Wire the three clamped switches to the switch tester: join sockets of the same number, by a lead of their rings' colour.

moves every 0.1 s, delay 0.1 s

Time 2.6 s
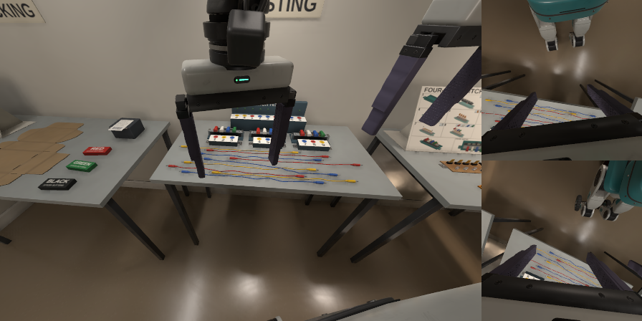C542 R573543320500600500403500477128e617498264 L496557308500600500403500477128e435483265 E486542

hold
B500500496
B500500484
B500500468
R502500499 B500500454
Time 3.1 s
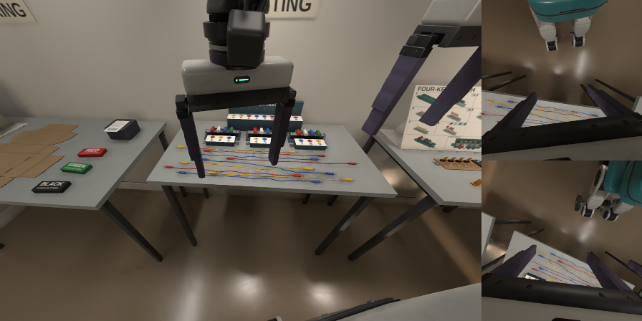C542 R573543319500600500403500477128e618498263 L497557308500600500403500477128e435483265 E486542

L502500500 B500500442
B500500434
B500500430
B500500430
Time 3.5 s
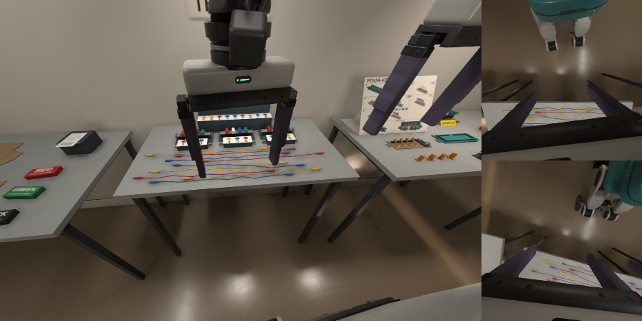C542 R573543319500600500403500477128e618499263 L497557308500600500403500477128e435483265 E486542

B500500434
B500500441
B500500452
B500500465
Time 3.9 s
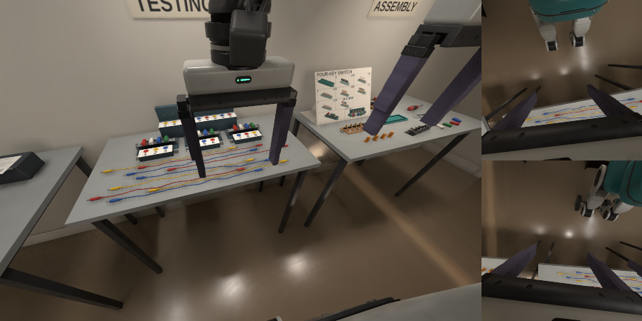C542 R573543319500600500403500477128e618499263 L497557308500600500403500477128e435483265 E486542

L499500500 B500500480
R499500501 B502500494
R498500501 L498500500 B510500501
B521500501
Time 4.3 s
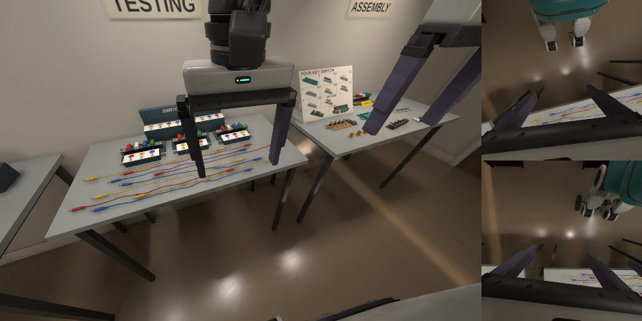C542 R573542320500600501403500477128e617499264 L496557308500600500403500477128e435483266 E486542

B533500500
B543500500
B552500500
B558500499
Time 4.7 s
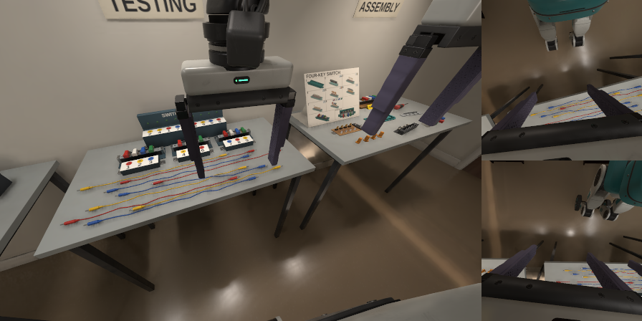C542 R573542320500600500403500477128e617499264 L496557308500600500403500477128e435483265 E486542

B562500499
B565500500
B565500500
B563500500
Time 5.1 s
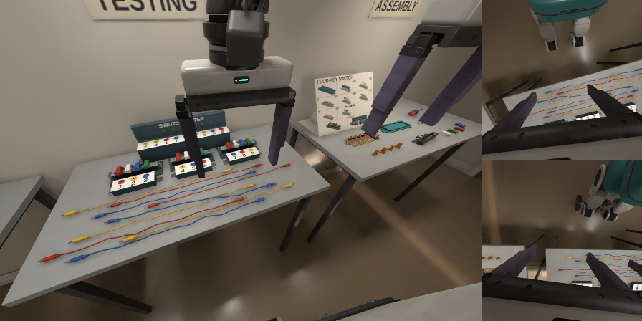C542 R573543319500600500403500477128e617498263 L496557308500600500403500477128e435483265 E486542

B559500500
B553500500
B544500500
B535500500
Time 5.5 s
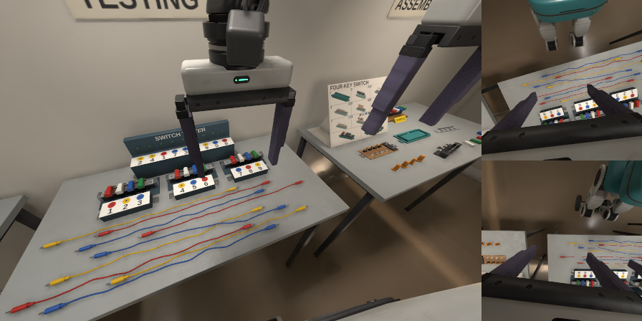C542 R573543319500600500403500477128e618498263 L496558308500600500403500477128e435483265 E486542

B524500500
B513500500
B503500505
B499500519
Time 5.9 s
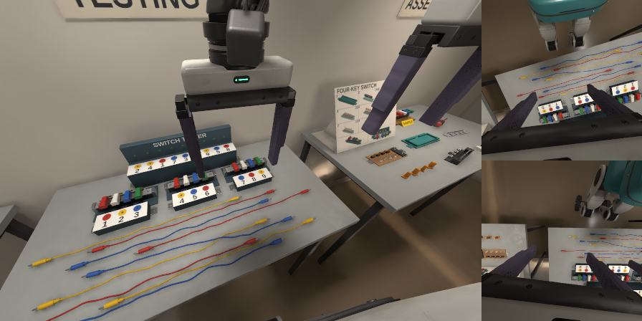C542 R573543319500600500403500477128e617498263 L496558308500600500403500477128e435483265 E486542

B499500535
B500500544
B501500539
R500500500 B501500523
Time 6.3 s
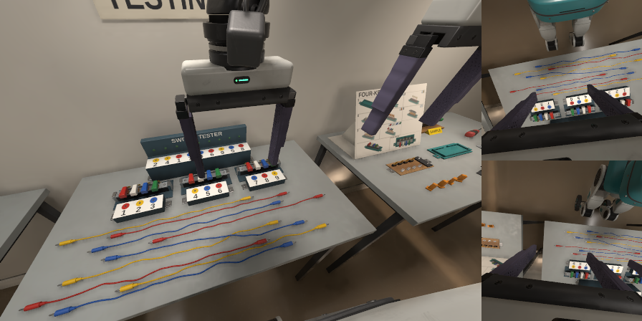C542 R573543319500600500403500477128e618498263 L496558308500600500403500477128e435483265 E486542

hold
hold
R501500500 L501500500
hold
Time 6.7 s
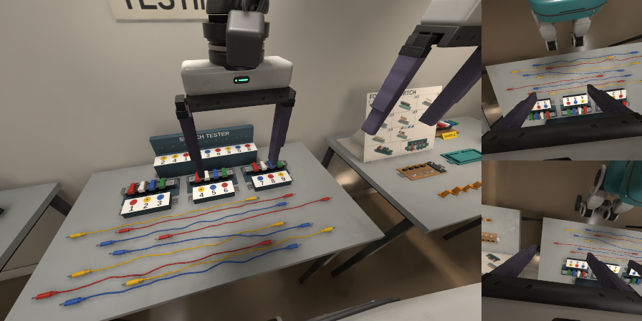C542 R573543320500600500403500477128e617498264 L496557308500600500403500477128e435483265 E486542

hold
E503503
E518517
E540536
E555549
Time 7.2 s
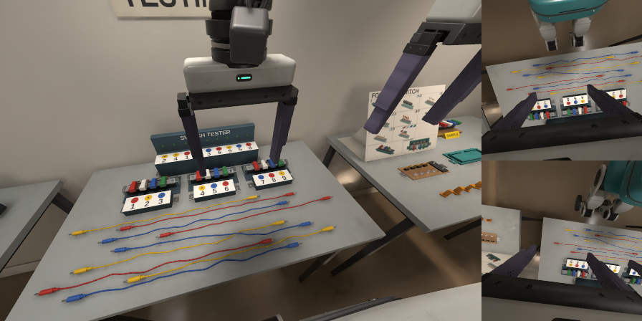C544 R576542317500600500402500481128e619498259 L499557308500600500402500481128e436482268 E489544

E550544
hold
hold
hold
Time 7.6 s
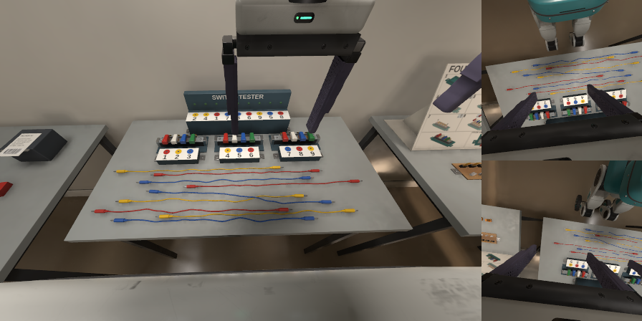C554 R591539302500600500400500500128e622495237 L514554308500600500400500500128e444480280 E500554

hold
hold
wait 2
R496502503500504505460 L498501502499498498460
R491504506501509510460 L495502505497494495460
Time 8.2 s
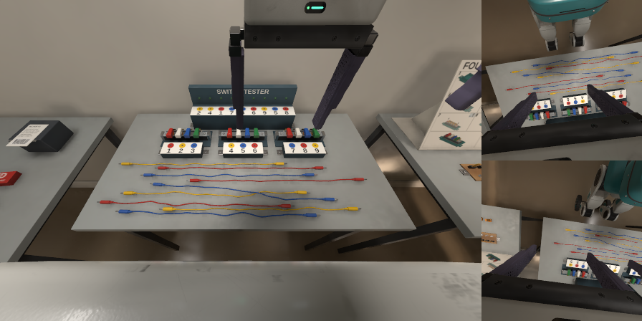C554 R591539301499600500400499501128e622495236 L515554308501600500400501501128e444480281 E500554

R485506511501516518460 L491504508494490491460
R478508514501521525500 L488506511493487488460
R474509517500524529460 L486507512492485487460
R472509518498524531460 L486507512490483486460
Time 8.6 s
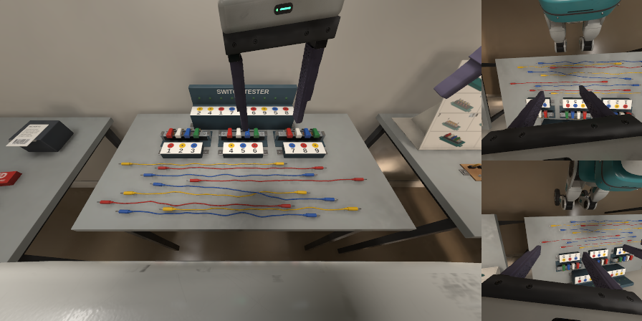C554 R584542306470595506409470527083e627505235 L510556312516598493402514484088e430483285 E500554

R471509518495523533460 L486507513490482485460e458515505
R470509517492521534464 L485508513490481484460e457516502
R469509516490519535500 L485508513490480484473e456519500
R469509516489517536500 L485508513489479484500e456522497
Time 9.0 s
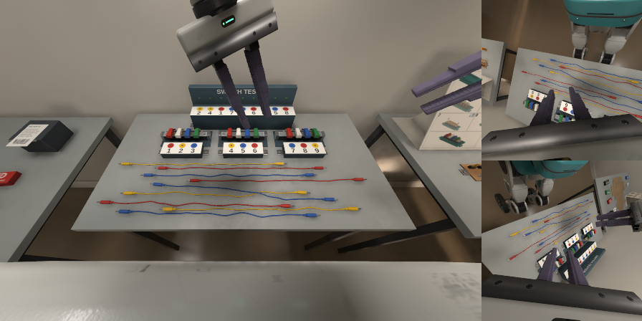C554 R571546314431571515448437557019e633524234 L504559318541590486416531454020e411491287 E500554

R470509516489516536500 L485508513489478483500e457524494
R472508516488516535500 L485507513489477483500e457525490
R475507518487516535500 L485506514489476482500e458526487
R479506520486517535500 L484507515489475482500
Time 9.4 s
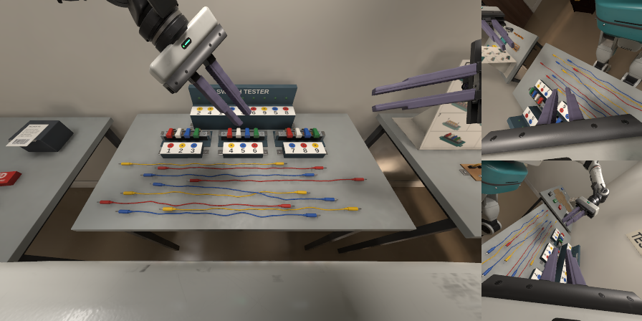C554 R558550321408530527501434576019e634546230 L498562323567574490447538425020e392502283 E500554

R484505524485517534500 L483508517488473482500
R487504528483517533500 L482507518488472481500
R487503533480516531500 L480507519489471481500
R486503537477514529500 L478507521488469482500
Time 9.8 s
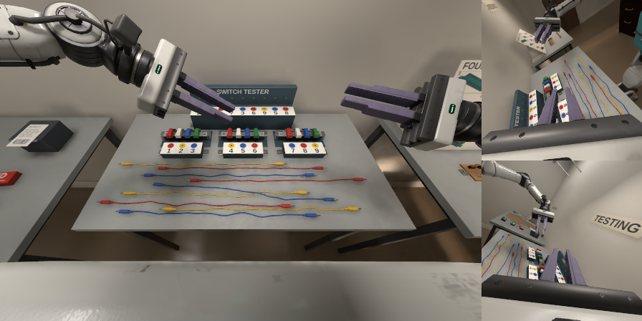C554 R551552333413491548548468582019e630565229 L490566331585552511493531405020e376515274 E500554

R482504539473509527500 L476509522488468482500
R477507540470505526500 L474509522488467483500
R471509538468502523500 L472510521487466484500
R467511533466499520500 L471509521487466484500
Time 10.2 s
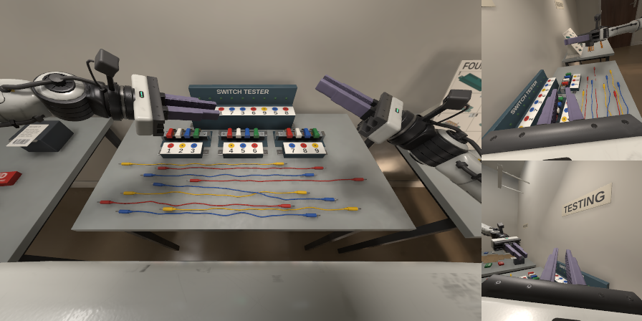C554 R542555349425481564559525577019e625572241 L479570340582535545545508411020e368523264 E500554

R469514526466498517500 L470509519488467486500e493507490
R473517521466499514500 L469509517488469489500e496509494
R479519517466501512500 L468509514487469490500e497513497
R486520515466504511500 L466511512486468491500e500512503
